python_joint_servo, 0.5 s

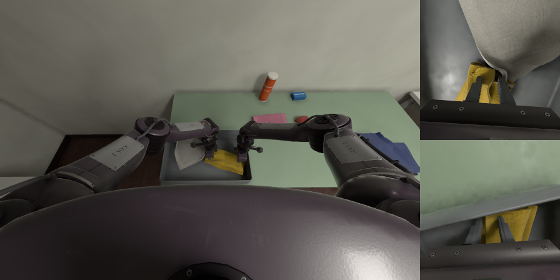R joints 61 24 -117 65 -50 -8 52, 423 -184 32, -8 -4 -100, -99 12 7, 30. L joints 58 -6 -119 39 -53 0 53, 444 3 32, -7 0 -100, 100 1 -7, 30. Torso joints 940. Base. Head 0 62. Camera 120 -1 852, 47 0 -88, 0 -100 0
right.servo_j([1.071, 0.412, -2.038, 1.140, -0.867, -0.139, 0.906])
right.gripper.move(0.030)
left.servo_j([1.021, -0.112, -2.073, 0.685, -0.926, 0.004, 0.929])
left.gripper.move(0.030)
torso.move(0.940)
base.move(0.000, 0.000, 0.000)
head.move(0.001, 1.082)

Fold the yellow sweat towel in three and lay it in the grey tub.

right.servo_j([1.069, 0.409, -2.038, 1.133, -0.867, -0.134, 0.903])
right.gripper.move(0.021)
left.servo_j([1.019, -0.120, -2.078, 0.676, -0.934, 0.004, 0.927])
left.gripper.move(0.020)
